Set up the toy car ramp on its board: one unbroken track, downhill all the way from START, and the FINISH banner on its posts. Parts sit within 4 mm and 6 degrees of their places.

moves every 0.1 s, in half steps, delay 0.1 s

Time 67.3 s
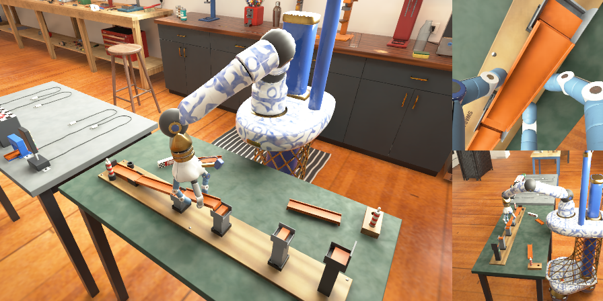C535 R479649402518598492443504418042t500466647i521515645m479515645e533551437

R498512501
R500510500e502508496
R500506500e504508495
R500504500
R500502500
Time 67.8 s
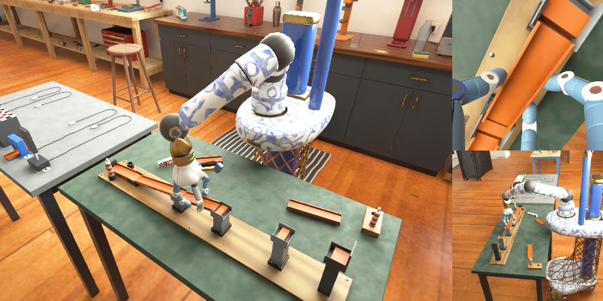C535 R479652402518598492443504418042t500466647i521515645m479515645e533552436

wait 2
Rt500505499i498497499m502497499
Rt500501500i500500501m501500500
Rt500499500i501500500m499500500
Rt500498500i502501500m498501500
Rt500498500i502501500m497501500
Rt500497500i503501500m497501500
Rt500492500i511504501m489504501
Rt500488499i516507501m484507501
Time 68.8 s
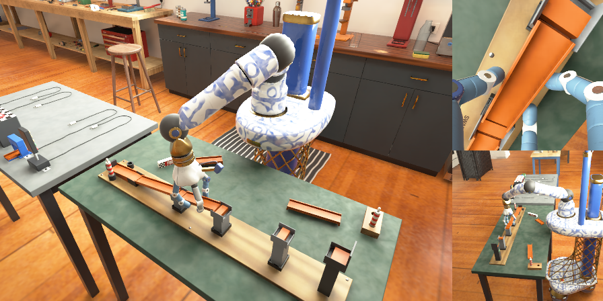C535 R479652402518598492443504418048t500462647i524517645m476517645e533553436

Rt500487499i518508501m482508501
Rt500492500i513506501m487506501
Ri508503500
Rm496501500
hold
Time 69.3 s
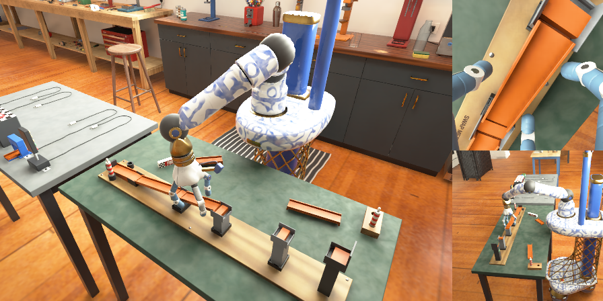C535 R479652402518598492443504418085t500449647i543525646m457525647e533553436

Rm499500500
R500492500
R500480500
R502468510500496500500
R504458527501492502500
R504462551501486504500
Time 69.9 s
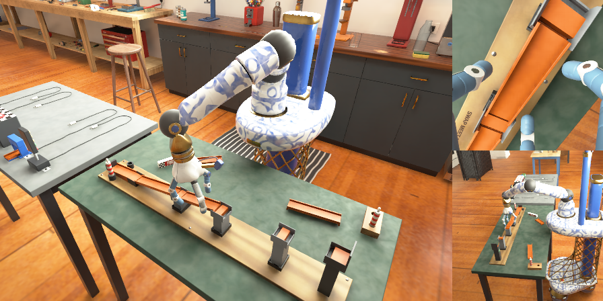C535 R479648403518598492444504417086t500449647i544525646m456525646e533550437

R505476577502480506500e520460522
R507492595505474507500e520462522
R508502599503472508500e517464525
R508508599503470508500
R508508602503468508500
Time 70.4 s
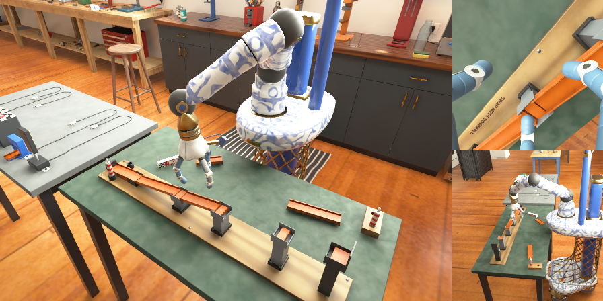C535 R480643423514599496461502408086t500449647i544525646m456525646e538538444

R508508602504468509500
R509508601504468509500e501466529
R509510601501468509500e495468531
R508514602501470509500
R506520596501474509500
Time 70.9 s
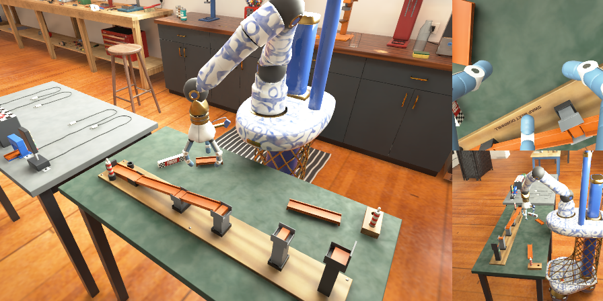C535 R483646451506600499490500401086t500449647i544525646m456525646e538528453

R506526586502476506500
R506534569501480504500
R503538547501486504500e458506503
R502536528502490503500e467514494
R503528515501494502500e474512494
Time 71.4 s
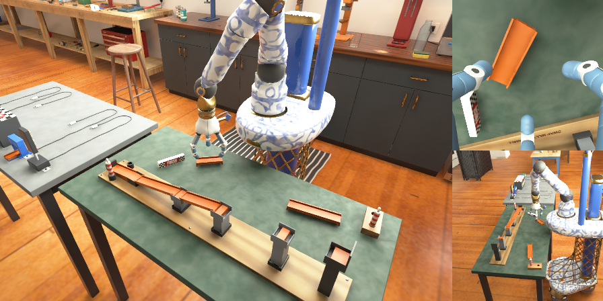C535 R484654471501600499510499401086t500449647i544525646m456525646e527523460

R500518507e484508494
Re493504497
hold
hold
R499510506t500503499i497499500m503499500
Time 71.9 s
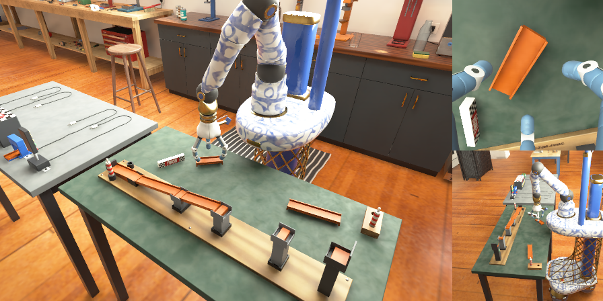C535 R484658473500600499513500401086t500449647i544525646m456525646e523525459

R499524513t500508499i495497500m504497500
R498536514502498499500t500510500m504497500
R500542510t500505500i496497500m504497500
R501536504t500504500i496497500m504498500
R500524503i496498500m504498500
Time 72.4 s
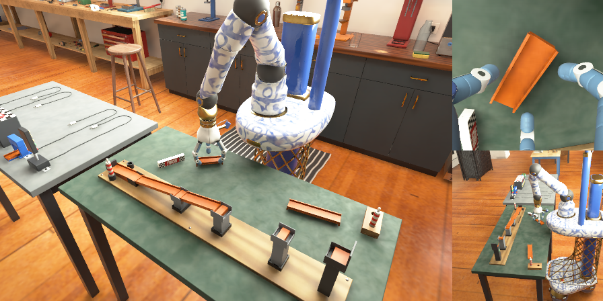C535 R484666475500600500514500401073t500457647i539522646m460522647e514531456

Rt500504500m504498500
R500502500t500501500m502499500
Rt500502500i497498500m503498500
Rt500499500i499500500m501500500
Rt500502500i498499500m502499500
Rt500508500i494497500m506497500
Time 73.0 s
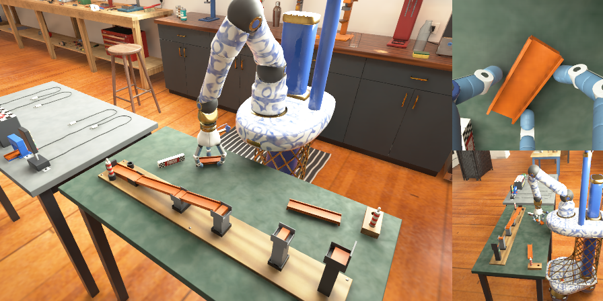C535 R484669475500600500514500401064t500460646i535520646m465520647e513533456

Rt500512500i490494500m510494500
Rt500512500i490494500m510494500
Rt500500499i499499500m501499500
Rt500503498i498497498m503497498
Rt500507497i494494497m506494497
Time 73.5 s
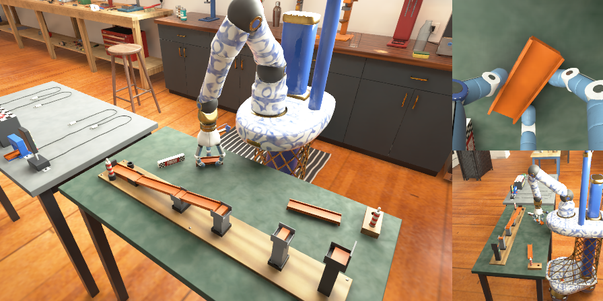C535 R484668475500600500514500401051t500466647i528518647m471518647e513532456

Ri493494497m507493497
R500498500t500511497i492493497m508493497
R500486497500502500500i492494497m508494497
R504472492500504500500
R513460476500506500500i494494498
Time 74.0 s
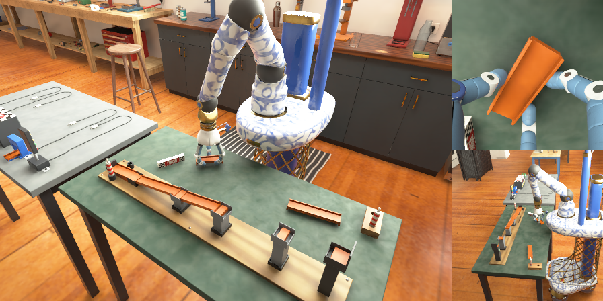C535 R484667475500600500513500401045t500467646i524516645m476516645e514532456

R524454457502508499500
R538456435500510497500e589478494
R546462419500512497500e595488490
R549468412499514496500e589496492
R549472412499514496500e580502493
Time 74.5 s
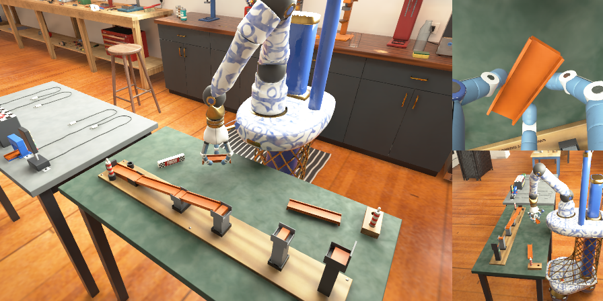C535 R495654457503600501502501400044t500467646i523516645m477516645e539525456

R549472412499516496500
R552472413499518496500
R552472413499518496500
R550472411498518494500e552512498
R550472411498518494500e545516495
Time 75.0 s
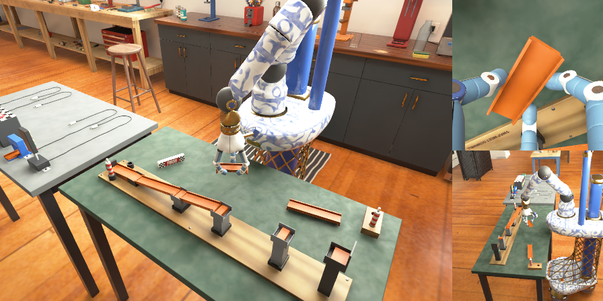C535 R507647435506600501488501401044t500467646i523516645m477516645e553525456

R552472410498518494500e538514495
R550472411498518494500e533516494
R549472412498518494500e527516493
R550472414498518494500e523518491
R552472413497520492500e521520488
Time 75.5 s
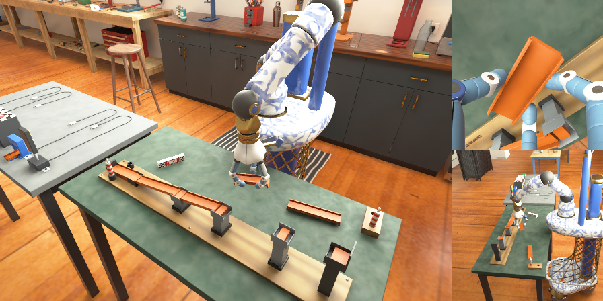C535 R522639409511599499470503405044t500467646i523516645m477516645e566531454

R550472411497518492500
R550472411497518495500
R550472414497518495500
R550472411497516495500e510530479
R548472411497516495500e504534475
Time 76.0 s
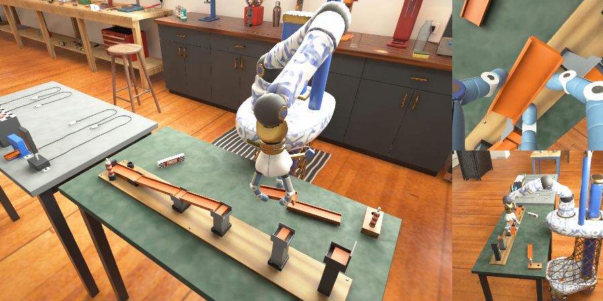C535 R535632387514599496456503410044t500467646i523516645m477516645e569536451

R549472412497516495500e499536474
R547474416497514495500e493536473
R542480424497510495500e488536472
R536494436497508495500e487536475
R526508450498508497500
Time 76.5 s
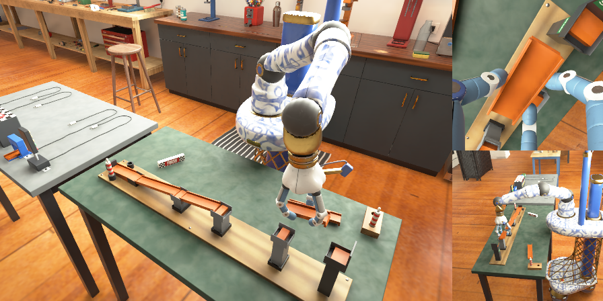C535 R548626364517598493445504416044t500467646i523516645m477516645e568549442

R515516470
R505518487496502498500
R499510496
hold
hold
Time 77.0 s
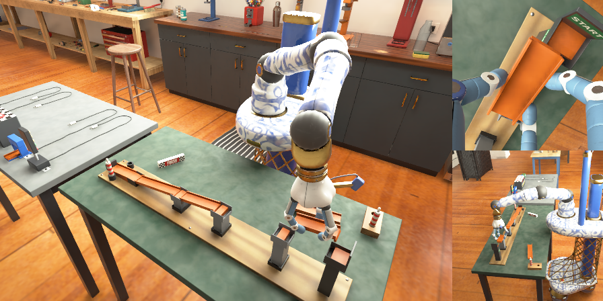C535 R551629359518598492443503418044t500467646i523516645m477516645e567552440

R498500501
hold
R495500493
R490502485
R485508481
R484514480502502499500
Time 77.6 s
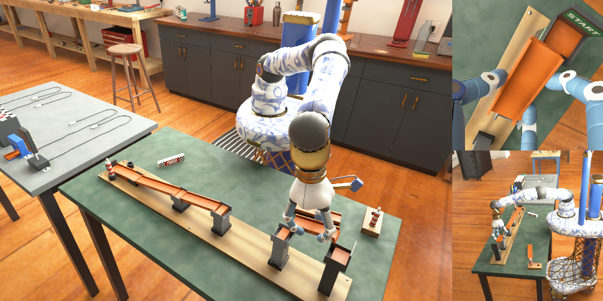C535 R549629358518598491443503418044t500467646i523516645m477516645e566554438

R487518482
R490522490500500500500
R498522497
R500520500
R500516500
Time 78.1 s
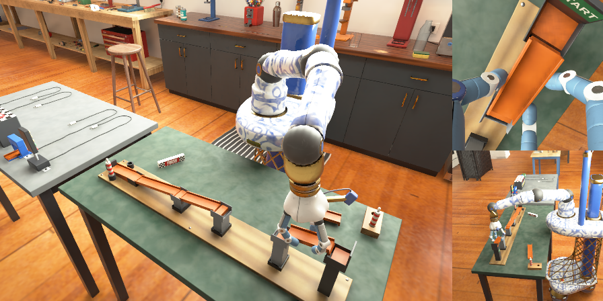C535 R547634354518598492443504418044t500467646i523516645m477516645e561559435

R500514500
R500510500
R498508501
hold
hold
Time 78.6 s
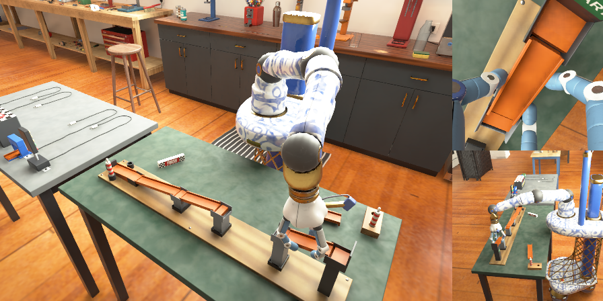C535 R547638354518598492443504418044t500467646i523516645m477516645e562561435

R500502500
hold
Rt500507499i496495499m503495499
Rt500502500i499498500m501498500
Rt500499500i501500500m499500500
Rt500499500i501501500m499501500
Rt500498500i502501500m498501500
Rt500498500i503501500m497501500
Rt500494499i508503500m492503500
Rt500489500i514505501m487505501
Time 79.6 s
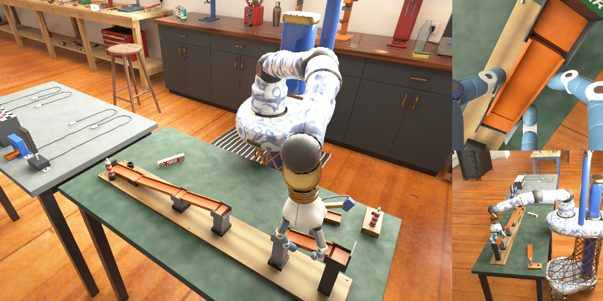C535 R547638354518598492443504418049t500464647i525518645m475518645e562561434

Rt500485500i517507501m483507501
Rt500490500m486506501
hold
Ri504502500
R500496500
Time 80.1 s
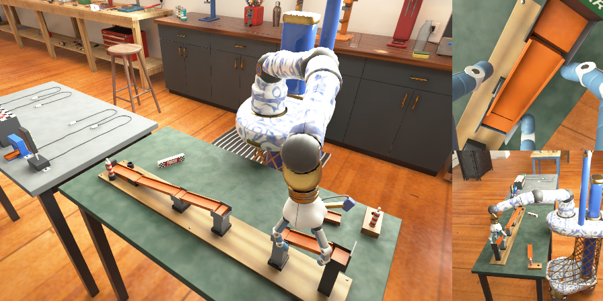C535 R547638354518598492443504418084t500450646i543525646m457526646e562561435

R500486500
R502472503
R508460519501498502500
R517458539502496503500e539458529
R529474565502494506500e562448544
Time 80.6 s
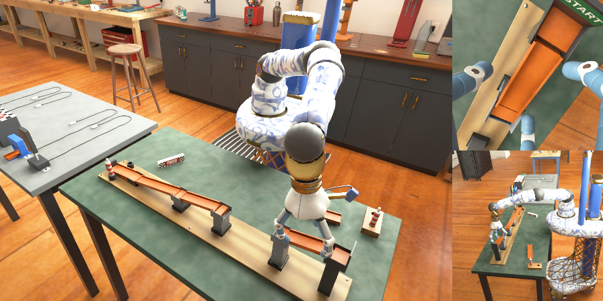C535 R548632357517598493444504418085t500450646i544526646m457526646e563557436

R538494586503494508500e572444557
R541508598504494509500e571448563
R540516596507492510500e563456563
R540522596507490510500e558464562
R541528593505490511500e552472561
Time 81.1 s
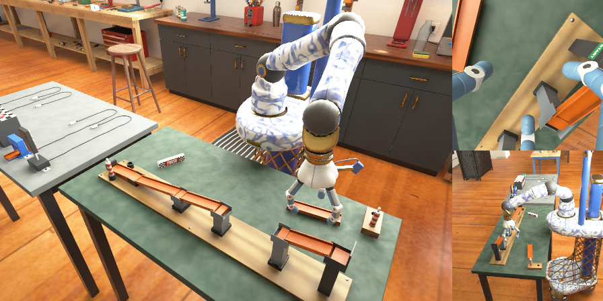C535 R559633383510599496450502414085t500450646i544526646m457526646e583541455

R539540587504492509500e548484555
R534552581504492509500e545494544
R527564567504492509500
R519570548503494508500
R512566528503494505500
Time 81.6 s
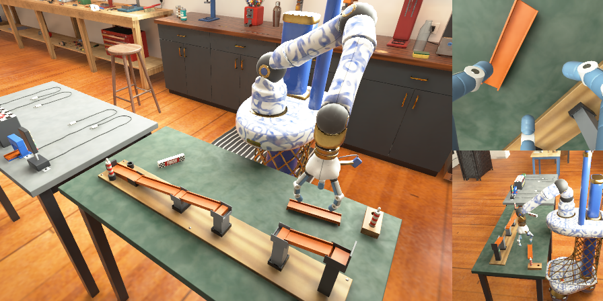C535 R567646401503600499456500410085t500450646i544526646m457526646e592539464

R508556514502496503500
R503542508502498503500
R501526504e511520495
R498512501
R500502500
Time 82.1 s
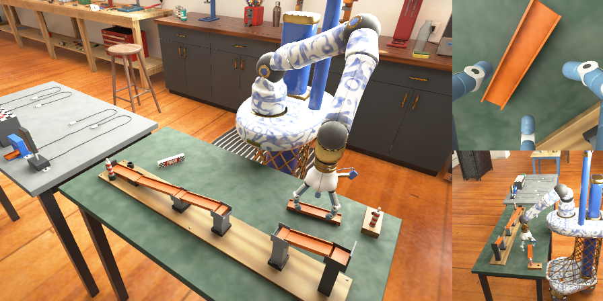C535 R568658404500600501458500409085t500450646i544526646m457526646e596546462

hold
hold
R503510508498500501500t500505500i496497500m504497500
R508522514
R509534516t500505500i496497500m504497500
R505540511t500505500i496497500m504497500
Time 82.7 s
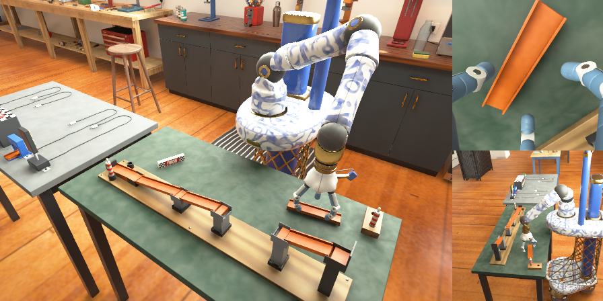C535 R569661406500600500458500409078t500454646i541524646m459524646e597547462

R502536506t500505500i496498500m504497500
R500526503t500501500i499500500m501500500
Rt500504500i494497500m506497500
R500502500t500501500i498499500m502499500
Rt500503500i497498500m503498500
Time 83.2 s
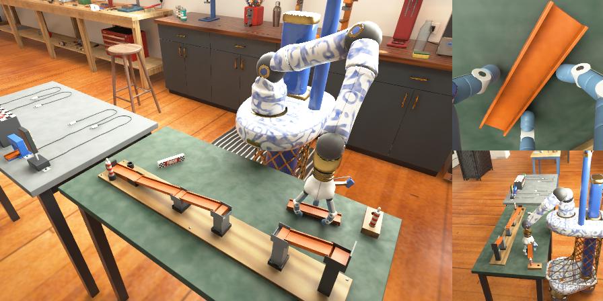C535 R570668407500600500458500409067t500458646i536521646m464521646e597550460

R500500500t500500501i501500500m499500500
Rt500502500i498499500m502499500
Rt500507500i493496500m507496500
Rt500513500i490494500m510494500
Rt500512500i490494500m510494500
Rt500501499i498499499m502499499
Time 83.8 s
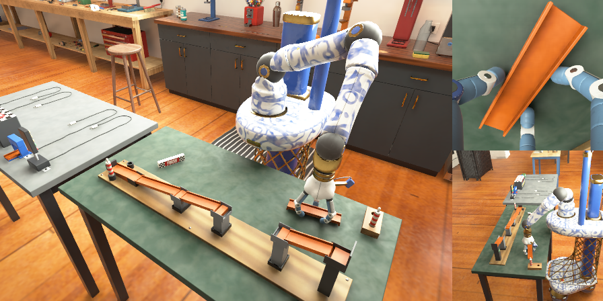C535 R570668407500600500458500409054t500465647i530518647m470518646e597550460

Rt500503498i496496498m504496498
Rt500507496i493494496m507494496
Rt500509497i493494497m507494497
R500496500t500511497i492493497m508493497
R497486500t500510498i492494498m508494498
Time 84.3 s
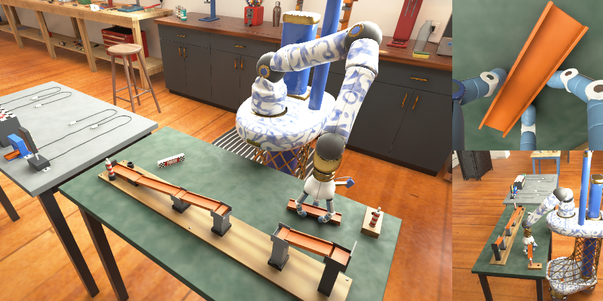C535 R570668407500600500458500409046t500466646i525516645m475516645e597550460

R494474499499500498500i493494498m507494498
R483458493498502497500m505494498e489478505
R465448485499504496500
R446444474499506496500t500510497i497494498
R431444468498508494500i495494498m505494498
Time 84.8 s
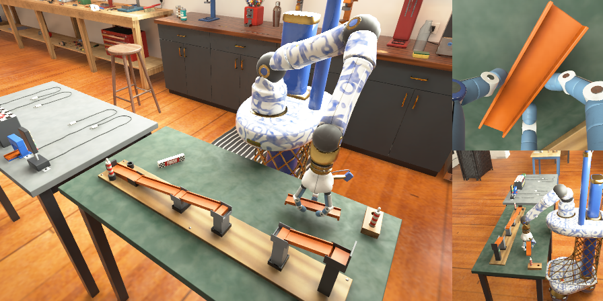C535 R564658405502600499456500410043t500466647i522516645m478516645e592543460

R422448464497508492500
R420452463496508491500e445486470
R419452461498508490500e445492470
R419452464499508491500e443494471
R416452463497508492500e442494472
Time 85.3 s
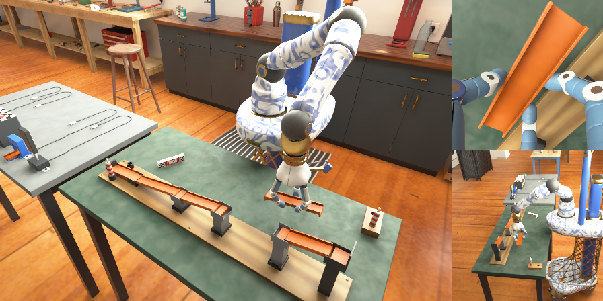C535 R543645395510599496449502414042t500466647i522516645m478516645e577539452

R420452463495508493500e440496473
R424456465495508493500e443500474
R429464469497506492500e447506476
R440480473497504495500
R454496479498504497500
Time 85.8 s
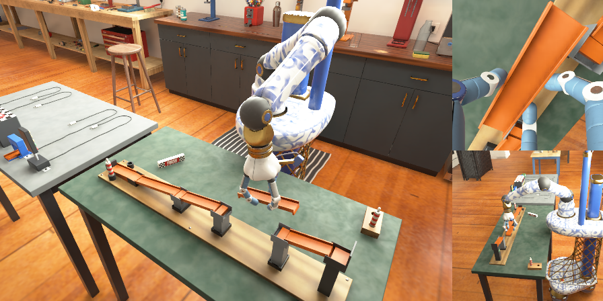C535 R523633386516598492444503417042t500466647i522516645m478516645e562540445

R474508487
R488514494
R497512500
hold
hold
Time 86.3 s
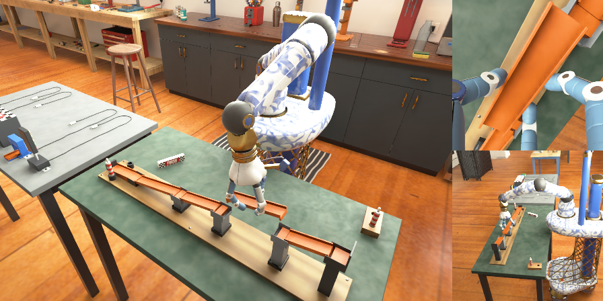C535 R518635383517598491443503418042t500466647i522516645m478516645e559542443

hold
R497500495
R492502489
R488504479499500498500
R486508476
R486514480
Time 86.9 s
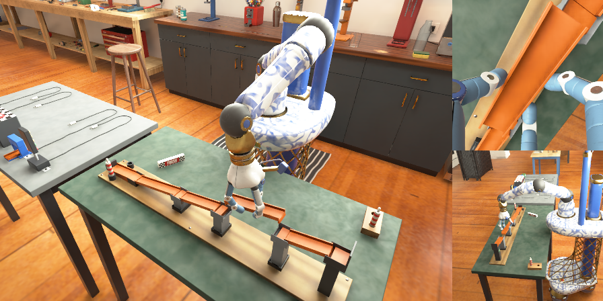C535 R516636381518598491443503418042t500466647i522516645m478516645e557544441

R492518486
R495520493
R498518497
R500516500
R500516500
